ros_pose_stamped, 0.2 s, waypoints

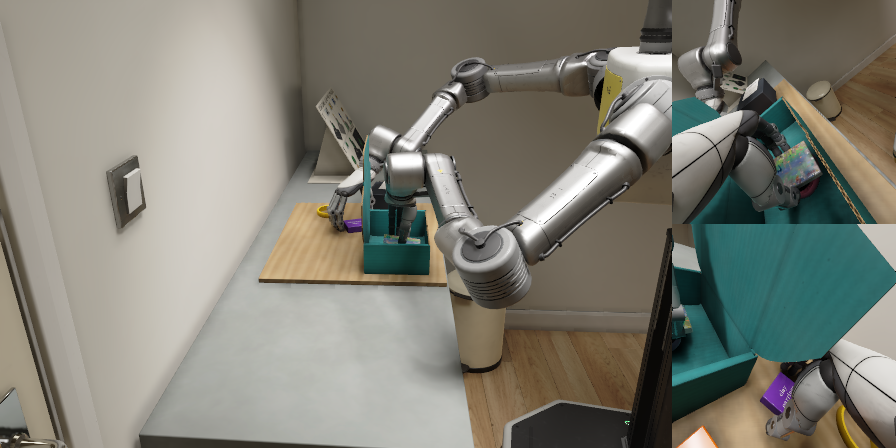R 695 -44 882, -9 14 -99, 73 68 3, 73, tips 11 7 134, 24 96 136, 7 96 136, -11 96 131. L 541 85 905, 7 -1 -100, -19 98 -2, 51, tips 13 -14 134, 25 -81 136, 7 -82 135, -11 -82 132. Base. Camera 311 1299 1449, 29 -88 -38, -95 -30 -3
right_pose: {position: {x: 0.6950, y: -0.0437, z: 0.8820}, orientation: {x: -0.398, y: -0.914, z: -0.045, w: 0.067}}
right_gripper: {position: 0.0731}
right_thumb: {thumb_x: 0.0113, thumb_y: 0.0065, thumb_z: 0.1344}
right_index: {index_x: 0.0244, index_y: 0.0961, index_z: 0.1357}
right_middle: {middle_x: 0.0065, middle_y: 0.0955, middle_z: 0.1355}
right_ring: {ring_x: -0.0113, ring_y: 0.0963, ring_z: 0.1315}
left_pose: {position: {x: 0.5415, y: 0.0849, z: 0.9053}, orientation: {x: -0.097, y: 0.995, z: -0.008, w: 0.035}}
left_gripper: {position: 0.0513}
left_thumb: {thumb_x: 0.0126, thumb_y: -0.0143, thumb_z: 0.1338}
left_index: {index_x: 0.0249, index_y: -0.0815, index_z: 0.1355}
left_middle: {middle_x: 0.0068, middle_y: -0.0821, middle_z: 0.1352}
left_ring: {ring_x: -0.0111, ring_y: -0.0824, ring_z: 0.1316}
base: {forward: 0.0000, left: 0.0000, turn_left: 0.000}

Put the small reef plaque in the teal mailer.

right_pose: {position: {x: 0.6953, y: -0.0443, z: 0.8827}, orientation: {x: -0.398, y: -0.914, z: -0.045, w: 0.067}}
right_thumb: {thumb_x: 0.0113, thumb_y: 0.0055, thumb_z: 0.1344}
right_index: {index_x: 0.0244, index_y: 0.0968, index_z: 0.1357}
right_middle: {middle_x: 0.0065, middle_y: 0.0935, middle_z: 0.1355}
right_ring: {ring_x: -0.0112, ring_y: 0.0958, ring_z: 0.1314}
left_pose: {position: {x: 0.5418, y: 0.0846, z: 0.9055}, orientation: {x: -0.097, y: 0.995, z: -0.008, w: 0.035}}
left_gripper: {position: 0.0363}
left_thumb: {thumb_x: 0.0126, thumb_y: -0.0263, thumb_z: 0.1328}
left_index: {index_x: 0.0239, index_y: -0.0755, index_z: 0.1345}
left_middle: {middle_x: 0.0068, middle_y: -0.0781, middle_z: 0.1352}
left_ring: {ring_x: -0.0111, ring_y: -0.0798, ring_z: 0.1313}
base: {forward: 0.0000, left: -0.0001, turn_left: 0.000}
